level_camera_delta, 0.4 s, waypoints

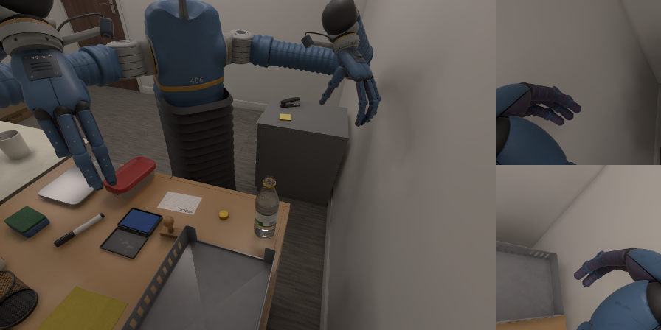R -234 232 304, 0 100 0, 55 0 -83, 115, tips 15 -24 140, 24 106 142, 6 107 142, -9 31 71. L 260 296 610, -5 100 -5, -50 2 87, 116, tips 15 27 139, 23 -111 142, 6 -111 142, -10 -112 137. Camera 609, 1 63 78, 100 -2 0

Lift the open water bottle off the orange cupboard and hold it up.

R519545540501466501470t500517503i500482500m500482500r500500500 L464520486480489518500
